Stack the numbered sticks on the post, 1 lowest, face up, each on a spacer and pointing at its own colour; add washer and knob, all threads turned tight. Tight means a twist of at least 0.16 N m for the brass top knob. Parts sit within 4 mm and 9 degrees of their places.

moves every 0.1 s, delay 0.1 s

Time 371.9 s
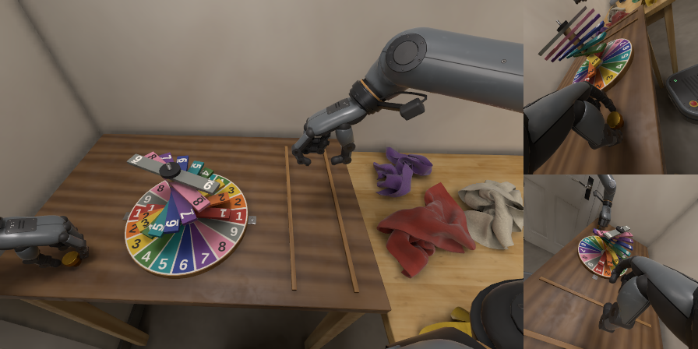C545 R533582340501599487401503512024t517519607i526574609m506544575r487541566e619531283 L397622307500600500414500449016t517476624i525431625m506456575r487460567e379531221

Lt500495499i499506498m500500497r500500497
Lt501490497i499510496
L500500500t501489497m500500497r500500497
Lt501487497i499511497m500500497r500500497
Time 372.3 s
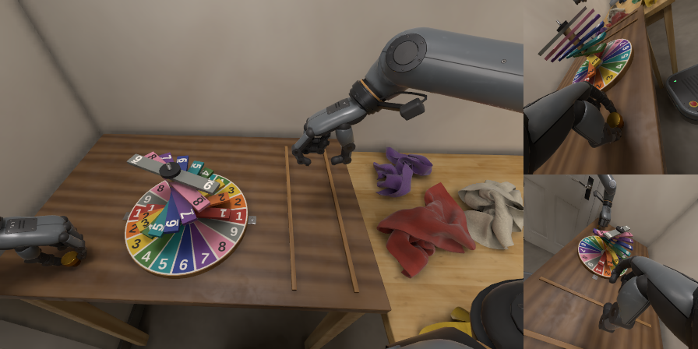C545 R533582340501599487401503512024t517519607i526574609m506544575r487541566e619531283 L397623307500600500414500449014t516475623i525433624m506456572r487460564e379531221

Lm500500497r500500497
L500497500t502488498m500500497r500500497
L501488500t503489498m500500497r500500497
L503477502
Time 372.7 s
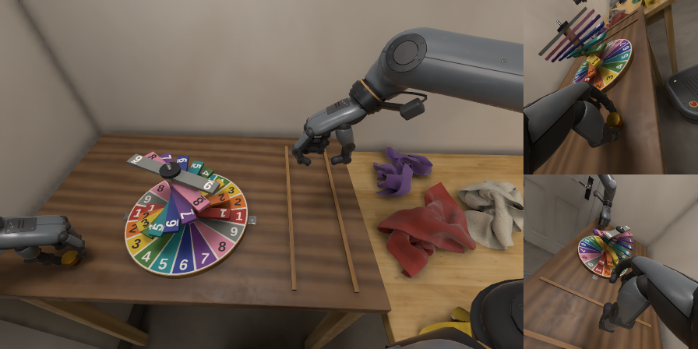C545 R533582340501599487401503512024t517519607i526574609m506544575r487541566e620531283 L397621307500600500414500449013t516474623i525433624m506456569r487460560e379531220

L511463507i499512497m500500497r500499497
L520454512
L528451518m500500497
L533453521r500499499
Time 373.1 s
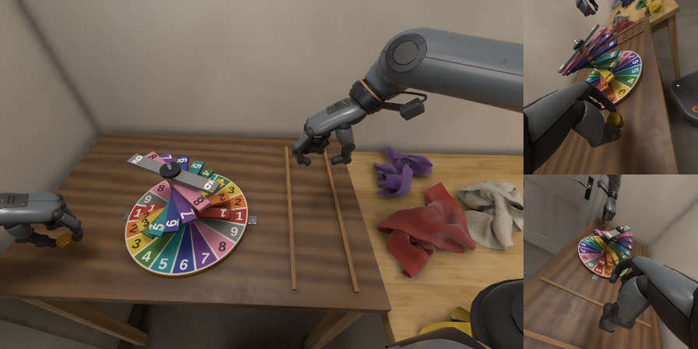C545 R533582340501599487401503512024t517519607i526574609m506544575r487541566e620531283 L403605311500600500414500449013t516474623i525433624m506456566r487459558e380528218

L536454523e500493515
L538455524m500499499r500499499
L540458525
L542462526501500499500
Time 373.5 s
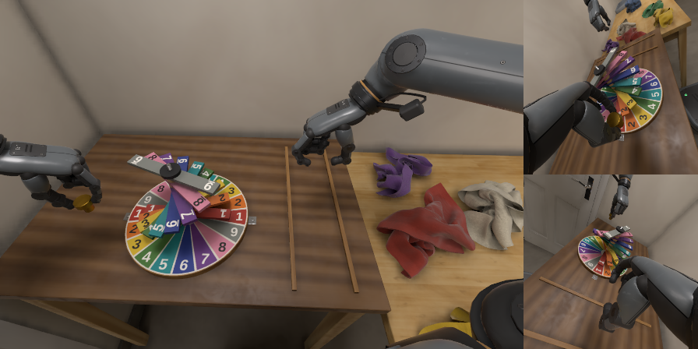C545 R533582340501599487401503512024t517519607i526574609m506544575r487541566e620531283 L419585321500600499414499449014t516474623i525433624m506456564r486458557e380526224

L544467528
L546472530e507491539
L548479531e511490543
L547486530e514492543
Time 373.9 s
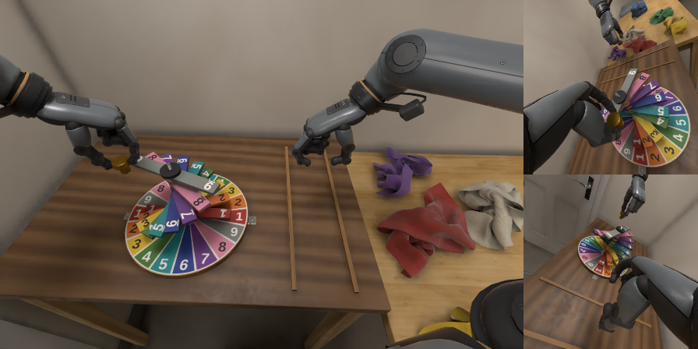C545 R533582340501599487401503512024t517519607i526574609m506544575r487541566e620531283 L439571334500600500414500449014t516474623i525433624m506455564r486458556e382523240

L539494524
L527499516
L513500507
hold
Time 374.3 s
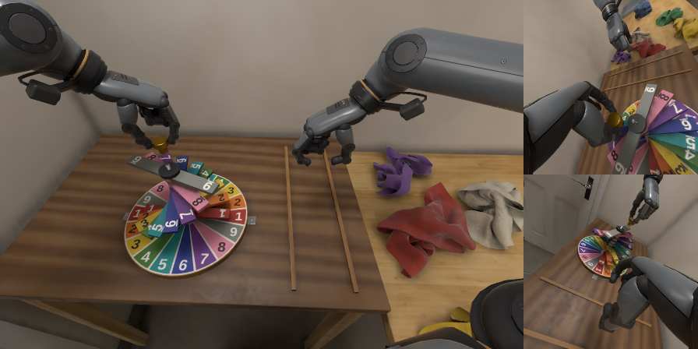C545 R533582340501599487401503512024t517519607i526574609m506544575r487541566e619531283 L454569343500600500414500449014t516474623i525433624m506455564r486458556e387521256

hold
hold
hold
hold
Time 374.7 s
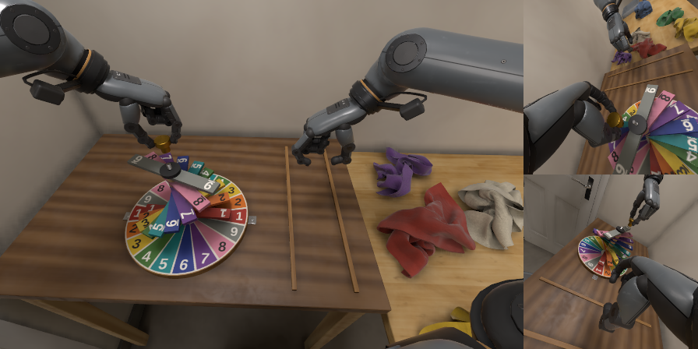C545 R533582340501599487401503512024t517519607i526574609m506544575r487541566e620531283 L454569343501600500414501449014t516474623i525433624m506455564r486458556e387521256

L499500500
L499500500
hold
L500500500
